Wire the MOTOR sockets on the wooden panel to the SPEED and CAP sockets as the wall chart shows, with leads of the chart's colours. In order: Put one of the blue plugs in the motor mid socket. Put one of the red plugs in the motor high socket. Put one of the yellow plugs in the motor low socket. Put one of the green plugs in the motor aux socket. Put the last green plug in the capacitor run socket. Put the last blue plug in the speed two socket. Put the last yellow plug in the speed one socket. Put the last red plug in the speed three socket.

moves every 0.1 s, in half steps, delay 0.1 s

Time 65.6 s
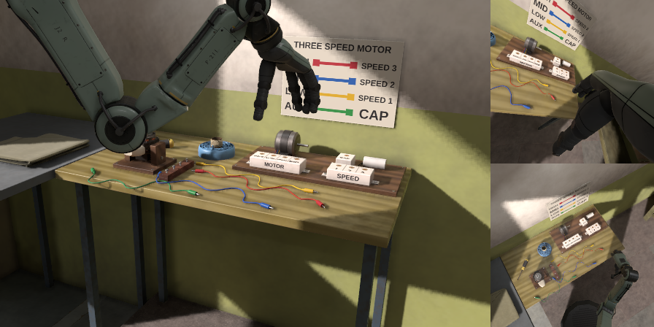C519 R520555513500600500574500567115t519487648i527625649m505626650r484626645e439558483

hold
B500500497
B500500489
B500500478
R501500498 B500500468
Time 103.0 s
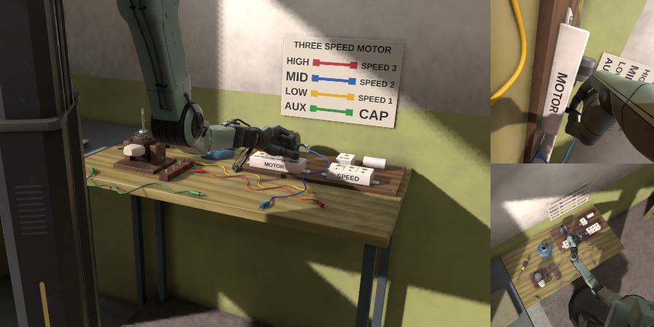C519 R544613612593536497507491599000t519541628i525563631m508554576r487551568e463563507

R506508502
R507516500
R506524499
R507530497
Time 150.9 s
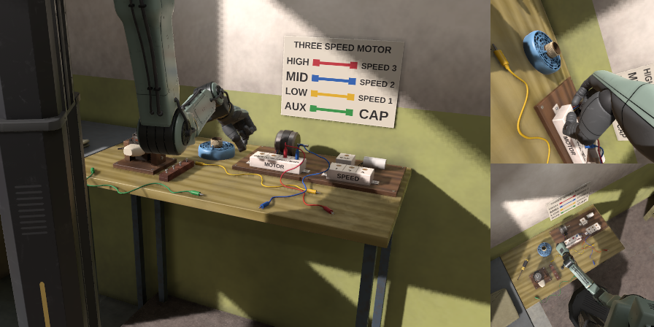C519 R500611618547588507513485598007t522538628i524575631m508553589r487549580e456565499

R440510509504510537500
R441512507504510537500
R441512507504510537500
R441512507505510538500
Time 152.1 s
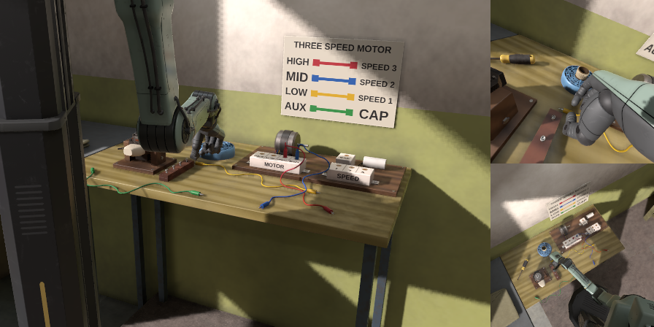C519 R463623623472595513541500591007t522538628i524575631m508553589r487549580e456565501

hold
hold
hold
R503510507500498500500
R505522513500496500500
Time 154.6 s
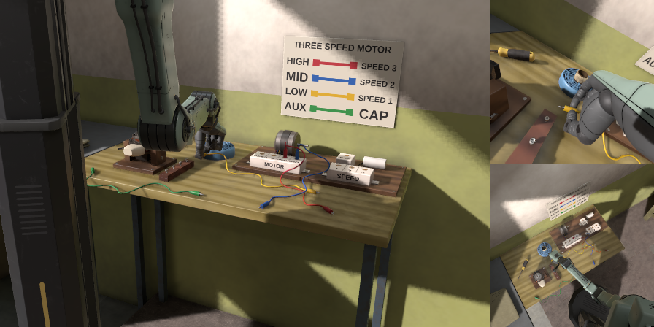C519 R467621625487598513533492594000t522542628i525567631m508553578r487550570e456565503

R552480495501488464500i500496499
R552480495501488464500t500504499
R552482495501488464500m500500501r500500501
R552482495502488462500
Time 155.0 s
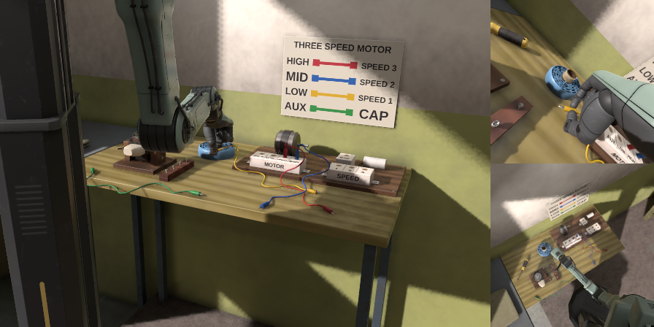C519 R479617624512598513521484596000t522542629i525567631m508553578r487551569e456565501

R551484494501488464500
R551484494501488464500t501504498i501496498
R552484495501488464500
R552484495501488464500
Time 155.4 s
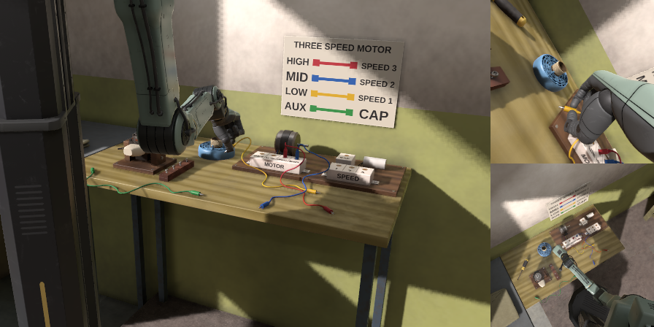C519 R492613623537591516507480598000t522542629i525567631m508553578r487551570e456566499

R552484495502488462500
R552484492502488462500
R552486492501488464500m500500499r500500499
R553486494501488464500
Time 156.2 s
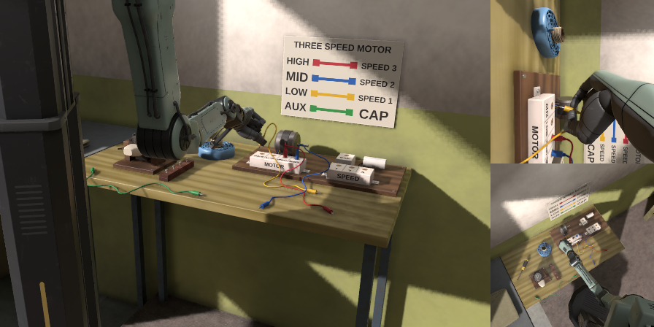C519 R517605621576559528477483596000t522542629i525567631m508553578r487551569e457566494

R533516494501488464500
R518522495501492471500
R507524497501494481500i500497498
R498518499500496490500i500496498
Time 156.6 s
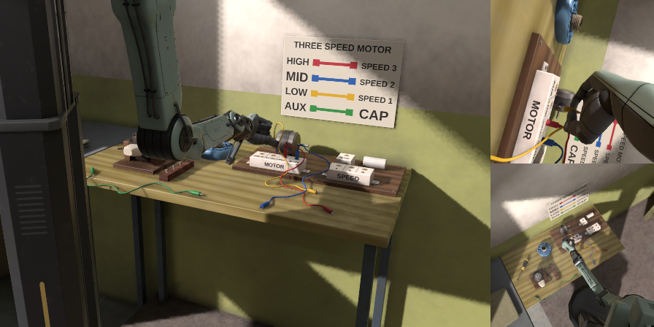C519 R525606620586538535466490594000t522542629i525567631m508553579r487551570e458567493

R497506500501498496500
hold
R500500500
hold
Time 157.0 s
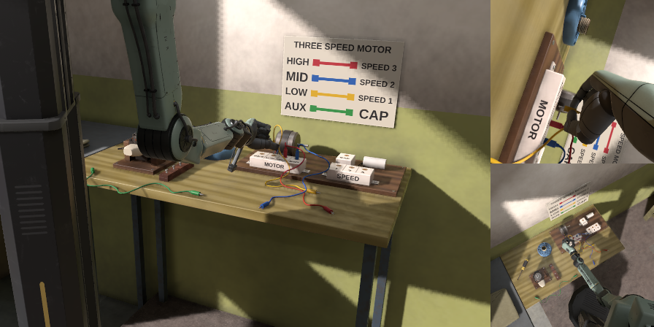C519 R525608620587534537464491593000t522542629i525567631m508553579r487551570e458566493

hold
R502504501500500503500
R502510501
R503512500
R501512498
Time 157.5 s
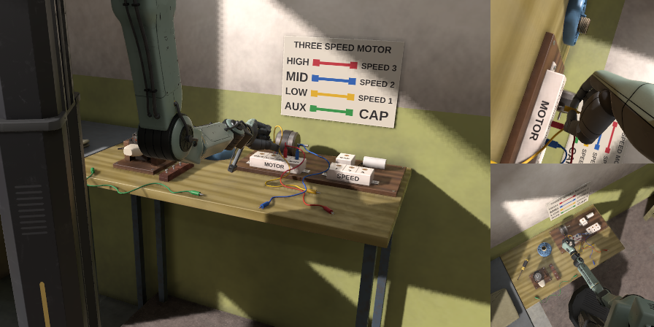C519 R525609620586535537464491593000t522542629i525567631m508553579r487551570e458566494

R500512500
R500514500i501495498
R501512498t501505498i501494497m500500499r500500499
R501510498t501506498m500500498r500501498
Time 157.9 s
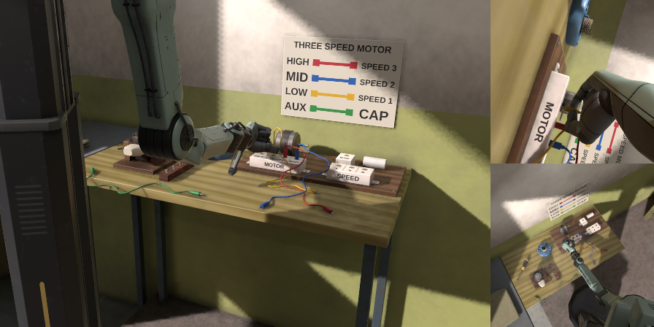C519 R525611621586535537464490593000t521542628i525567631m508553579r487551570e458566495

Ri501493497
Rt502507497i502492496
Rt503509496i502491495
R502508497t503516492i503485491m500500501r500499501
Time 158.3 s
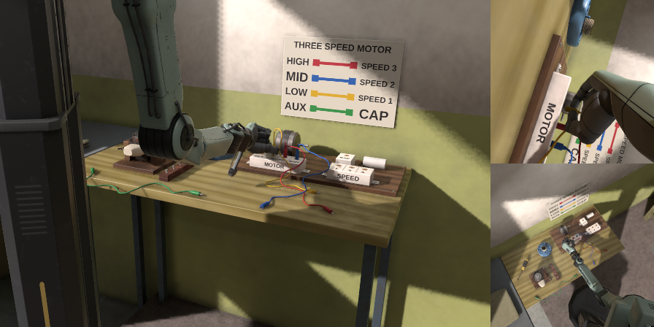C519 R525612621586535537464490593000t521543628i525566631m508553577r487552568e458566495

R502512497t504523487i504478485
R501516496t505524486i505477484m500501500r499500500
R502518494499500502500m500501499r500501499
R502520494
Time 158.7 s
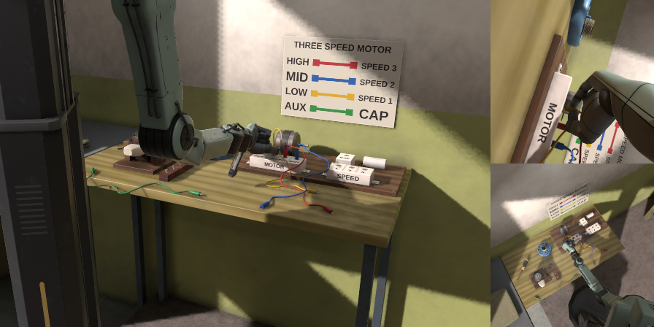C519 R525612620586534537464490593000t520544628i525566631m508554578r486551569e459566495

R502524494m500500499
R503526492
R503522492
R503526492
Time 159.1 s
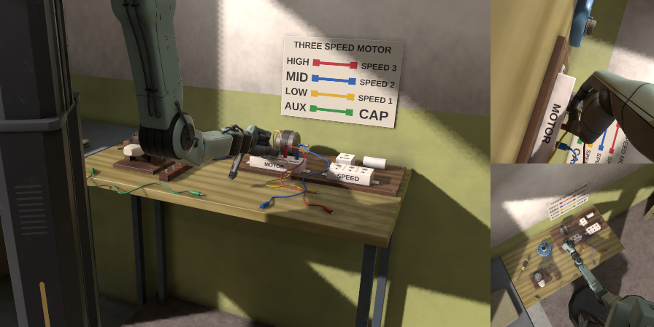C519 R525614620586535538464490593000t520544628i525567631m508554576r487552568e459566495

R503530492
R503530492
hold
R503528492
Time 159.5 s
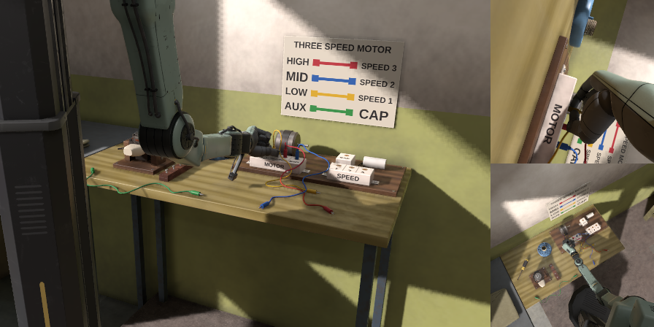C519 R525614620586534538464489593000t518545627i525567631m508554576r487552568e459566496

hold
hold
R502522494t508522487r500500499
R501516496t507517490i504482488m500499502r500499501
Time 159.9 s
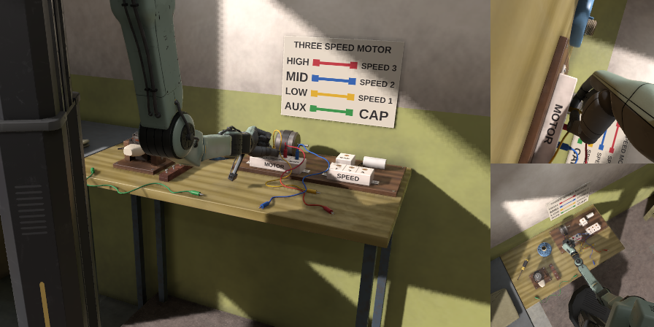C519 R525614620586534538464489592000t517545627i525567631m508554576r487552568e459566496

R502510497t506505497i501495495m500499506r500498506
R501502498t504493501i499508499m500497510r500497511
R500494497t504491502i499511500m500499507
R498482499t504490502i499511501r500499506
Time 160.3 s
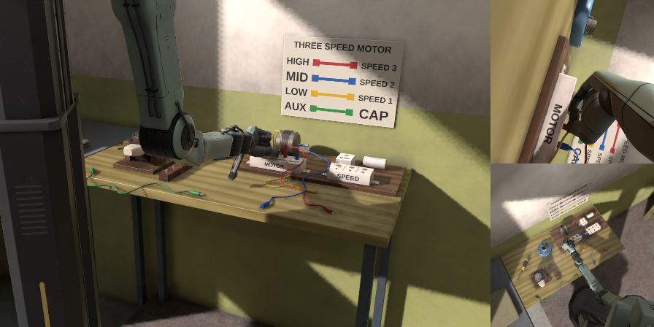C519 R525615620586536537464490593000t519543627i525569629m508552582r487549574e459566495

R496468499t501495501i499505501m500500503
R484462491502504504500t500499500m500501504
R470458486505508511500i500499500
R448462473507512517500
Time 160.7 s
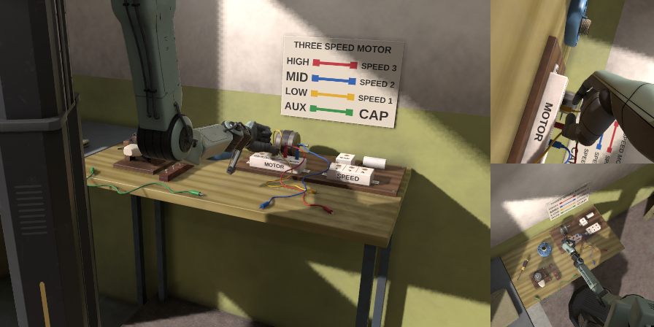C519 R524609619586536536465489593011t522535629i523578631m508552588r487548580e457567493

R427468461508516523500t500501500i500499500
R417472451510520524500t500502499i500498499
R412476448512522525500t501500500i500499500
R410478447510520527500t500501499i500498499
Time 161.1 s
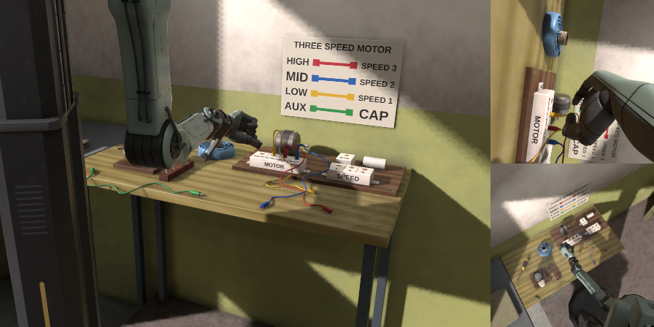C519 R509602611583548529478479595010t522536629i523577630m508553589r487548580e453568482

R412480448510520527500t501505498i501495498m500500497r500500497
R412480448510522527500t500500501i500500501m499500500r500501500
R412480448510522527500t500499501r500500501
R412480448509520529500m500500502
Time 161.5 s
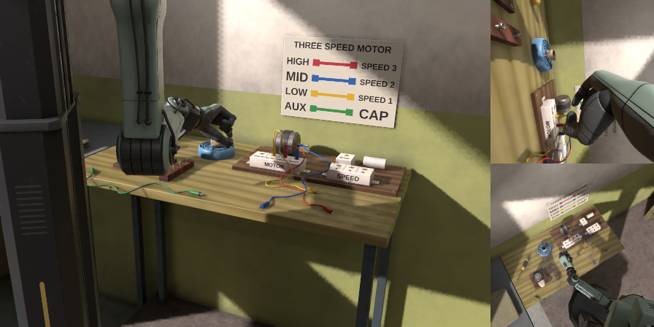C519 R489598600575562522498469595005t523539627i524574629m508553588r487548578e452568471

R411480450509520529500i500501500
R409484453509522529500
R407486459509522529500
R404492467509522529500
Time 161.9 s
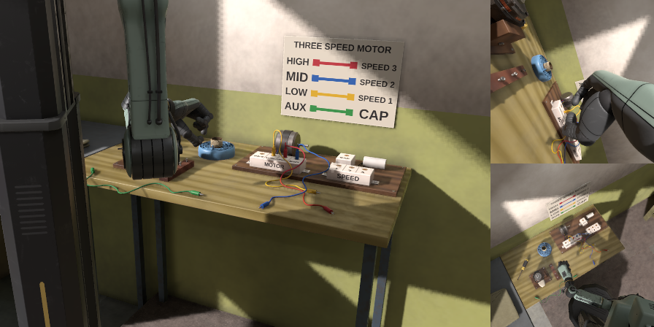C519 R468595588563576517520463591009t522537629i524576631m508553589r487548580e455567467

R400496476509522529500
R400500486509522529500
R399504495510522531500
R396510505510522531500
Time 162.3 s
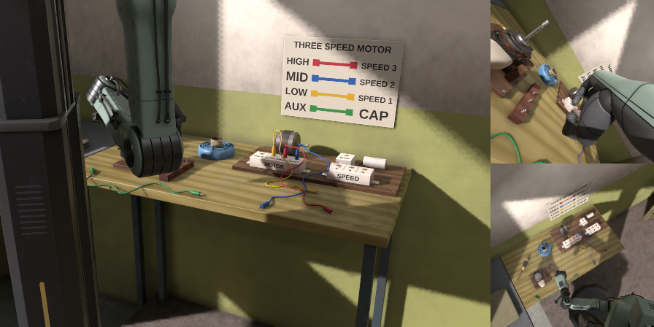C519 R446594582548586515541463583009t522537629i524576631m508553589r487548580e455568474

R396514512509522529500
R397516518509522529500
R397518521509520529500
R415516516507516525500
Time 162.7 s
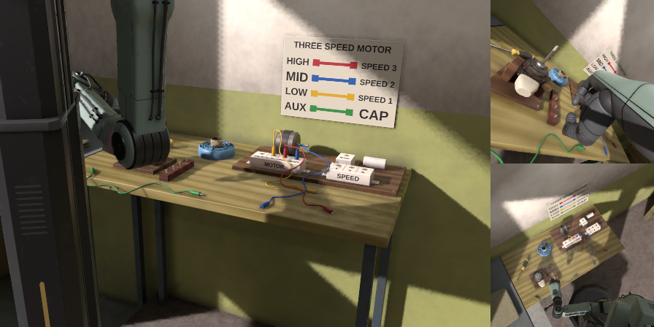C519 R423597584531594516562467572009t522537629i524576631m508553589r487548580e445567486

R455508508
R489500502501502506500
hold
hold
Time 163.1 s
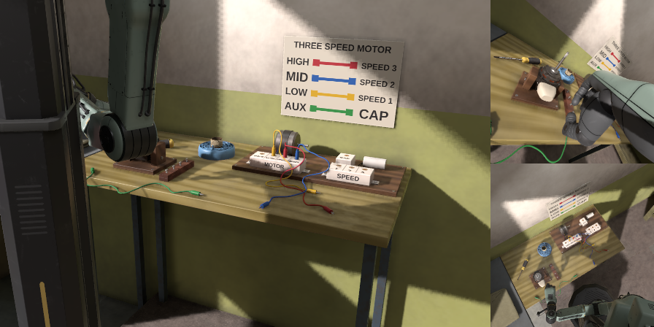C519 R411599586522596517570472566009t522537629i524576631m508553589r487548580e439566492

hold
hold
B500500508
R500500500 B500500522
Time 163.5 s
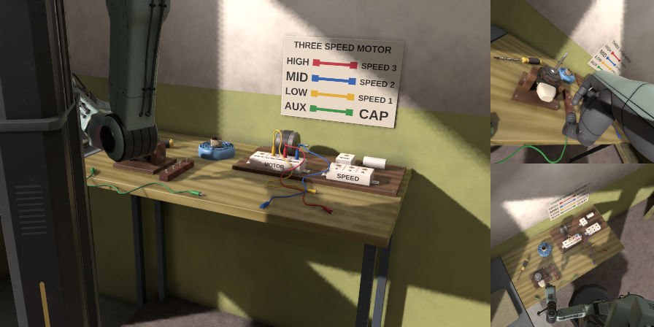C519 R411599586521596517570473566009t522537629i524576631m508553589r487548580e439566492

B500500536
R497500500 B500500545
B500500548
B500500545
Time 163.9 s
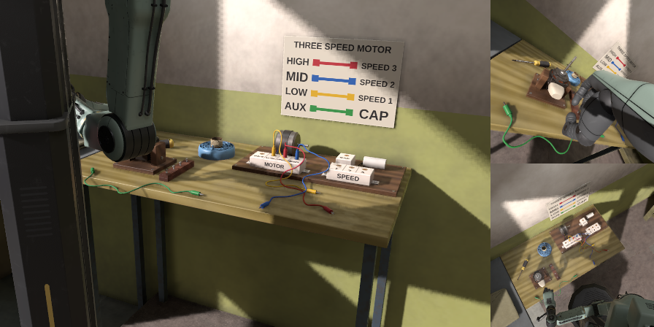C519 R400599584519596519564473572009t522537629i524576631m508553589r487548580e437566492

B500500534
B500500519
hold
R503500500
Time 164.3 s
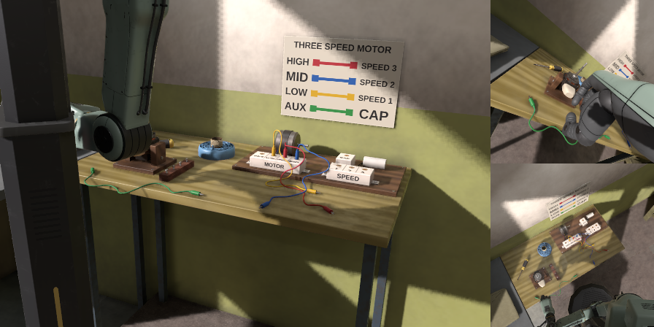C519 R389599580518596521556472578009t522537629i524576631m508553589r487548580e435566493

hold
hold
hold
R524500497500502503500
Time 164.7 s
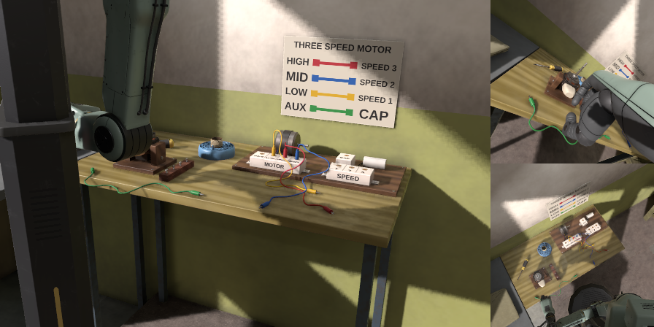C519 R389599580517596521556473578009t522537629i524576631m508553589r487548580e436566493

R552502492502506504500
R581502489503508507500
R600502487501508508500
R608504485501510508500
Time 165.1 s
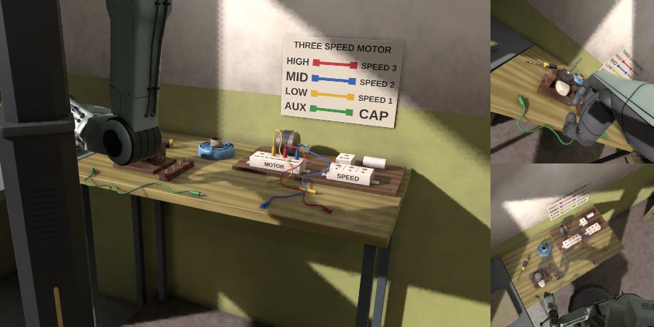C519 R399600578515596522559474576009t522537629i524576631m508553589r487548580e443567488

R608504485504512508500
R607504487504512508500
R604506488503512510500
R587512491504516512500
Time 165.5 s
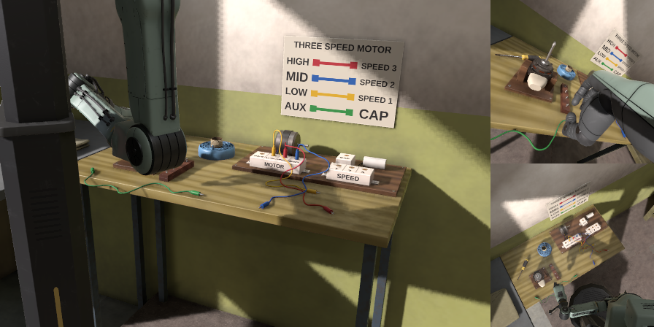C519 R423600575510597522567477571009t522537629i524576631m508553589r487548580e457567475

R557518496506522516500
R490522508507522515500
R427524517504518512500
R396524520503514510500
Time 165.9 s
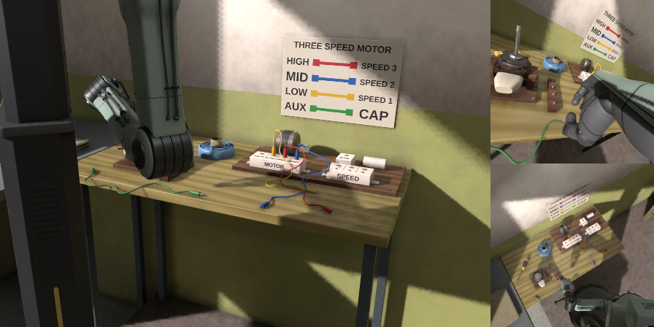C519 R433604575501597525578484560009t522537629i524576631m508553590r487548580e460567469

R393522520501510508500
R394520518500510510500
R396518520502510511500
R398520526502510511500
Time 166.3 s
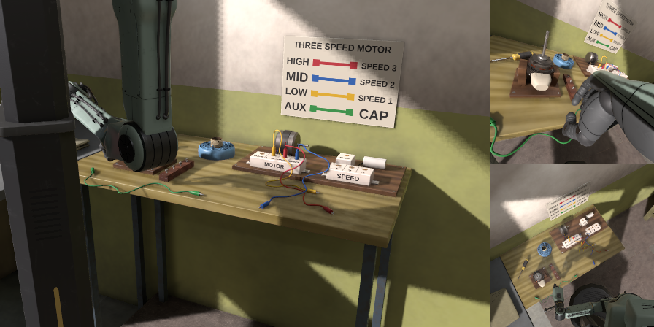C519 R410609579497596527585488552009t522537629i524576631m508553590r487548580e449568484

R403522537500510510500
R415524555500510510500
R427526569502510511500
R444528576502510511500
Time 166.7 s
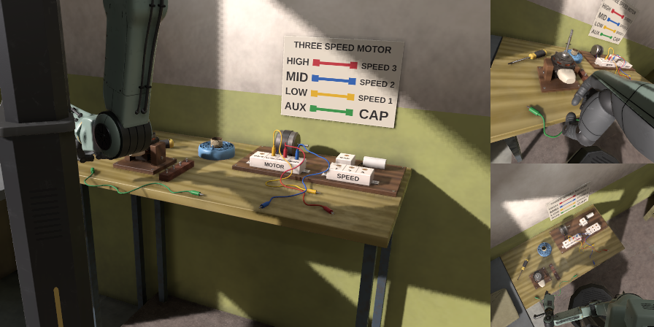C519 R389614588493595529589493544009t522537629i524576631m508553590r487548580e433565498

R457532572503508510500
R474536548501506508500
R491538520501504506500
R499524504502502504500
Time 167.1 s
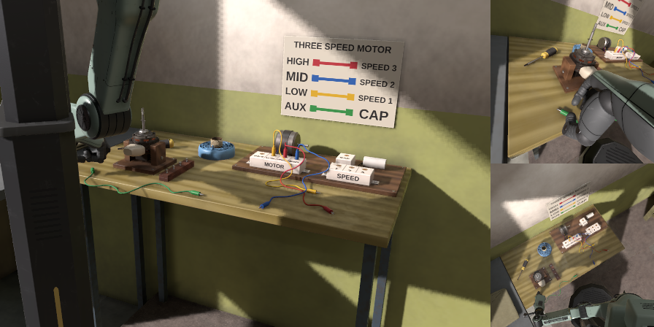C519 R379621602489594531593499538009t522537629i524576631m508553590r487548580e421559510

hold
hold
hold
R507512505
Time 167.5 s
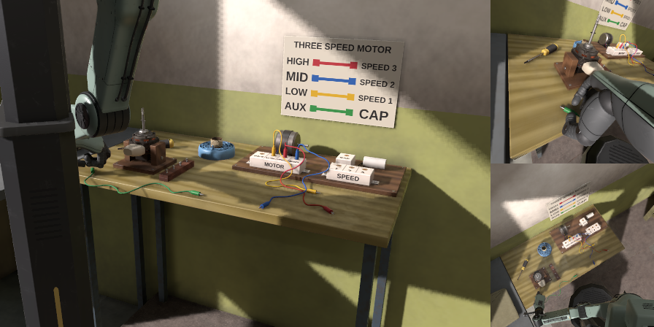C519 R379624603487594532593500537009t522537629i524576631m508553590r487548580e420559511

R514520508
R513522506
R506520502t500502500i500498500
R503516500t500505500i501495500
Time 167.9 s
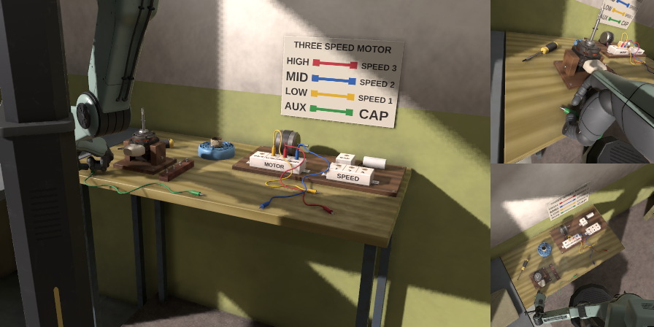C519 R381628604487594532593500537009t522537629i524576631m508553590r487548580e421559511

R501516498
R500510500i501495500
Rt500496501i500495500
Ri500495500
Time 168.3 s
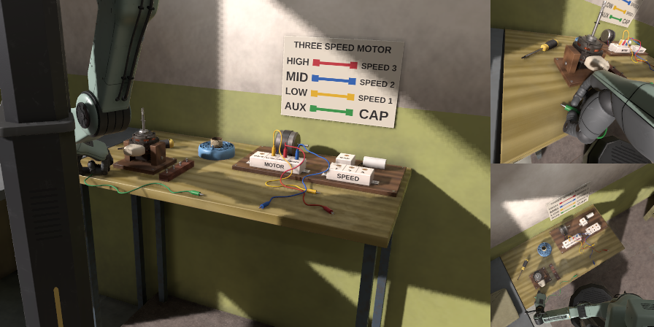C519 R381630604487594532593500537002t523541628i525571631m508553590r487548580e421559512

Ri500495500
Ri500495500
Rt500500501i499500500
Rt500503500i500499499m500500499r500500499
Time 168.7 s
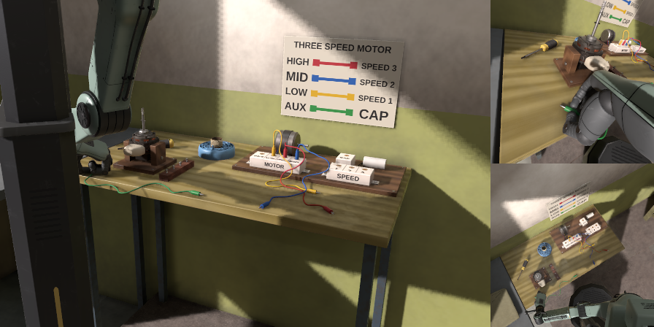C519 R381630604487594532593500537002t523538628i525566631m508553590r487548580e421559512

Rt500505498i501497497m500499496r500500496
R500502500t500506498i501495497
R500486500500500497500i501495497m500500496r500500496
R501464498497496493500t500506498i501494497m500500496r500500497
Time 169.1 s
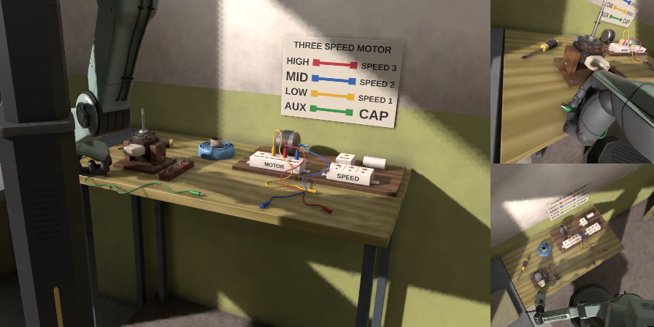C519 R381631604487594532593500537000t523540627i525566630m508552586r487548577e421559512

R500440493495490489500t501504499i501496499m500500496r500500497
R505422486493486483500m500500496r500500497
R509408477492484477500m500500496r500501497
R515402469490482473500t501505498i501495497m500500496r500501497
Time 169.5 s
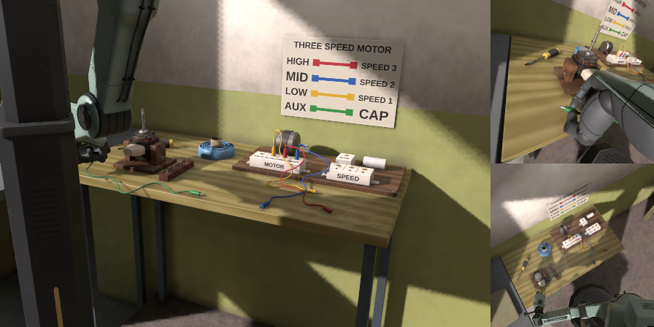C519 R382618602493596528590494543000t522541628i525565630m508552582r487548573e422559510

R529402466488480472500t501506498i501494497m500500497r500501497
R542408468488480472500t501507498m500501497r500501497
R560418474489480470500
R577428478489478470500t501508497i500493497m500501499r500502499
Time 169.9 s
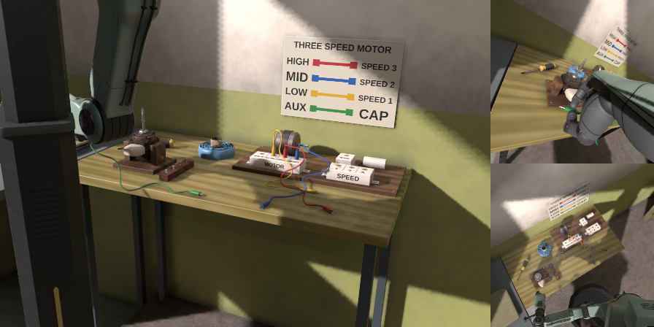C519 R388597595509598520580481557000t522541628i526565630m508553577r487550569e424561506

R588440483486480471500r500502499
R593446490489480470500
R596456499489480470500
R599464509489480470500
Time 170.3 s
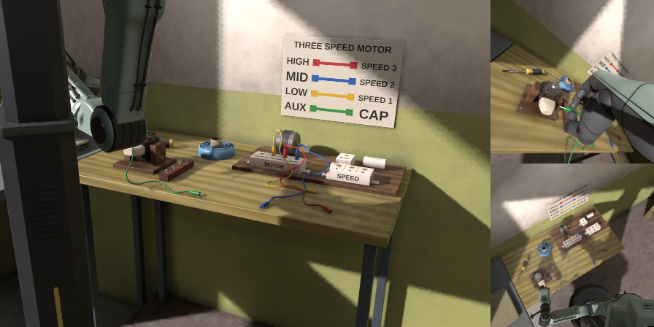C519 R407583591526595515565471571000t522541628i525565631m508554576r487552567e433564500

R603474521489480470500
R603484531489478470500
R601492537491480471500
R599498540491480471500
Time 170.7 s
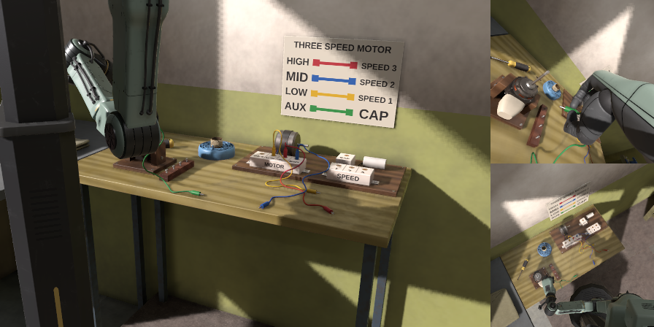C519 R430577595544589512545467583000t522541628i525565631m508554576r487552567e441566496

R599508540491480471500
R599514540491478471500
R598524537491478471500
R598532535492478473500
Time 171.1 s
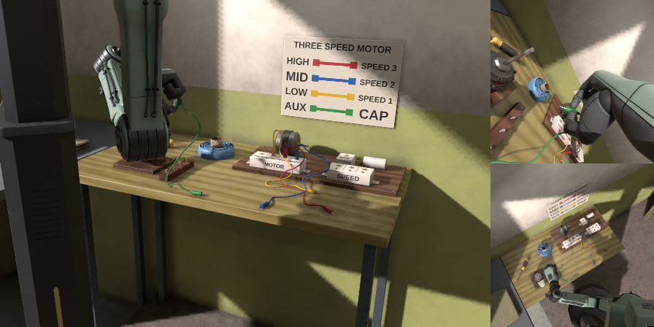C519 R452577604559579512525467591000t522541628i525565631m508554576r487552567e446567492

R596538533491478474500
R595542532491480474500
R595546532492480473500
R596548531491478471500
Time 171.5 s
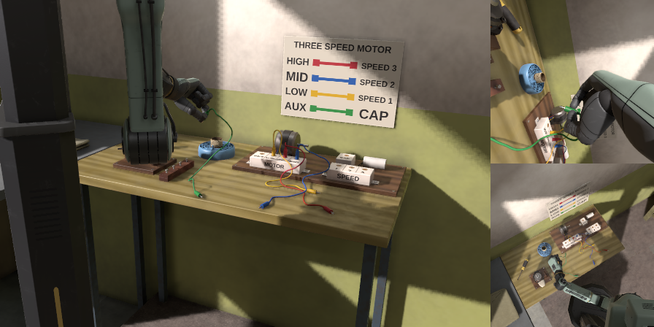C519 R474584611572568516505472596000t522541628i525565631m508554576r487552567e450568489

R597546529490478473500
R596546531491478474500
R596548531491478474500
R594548530491480474500
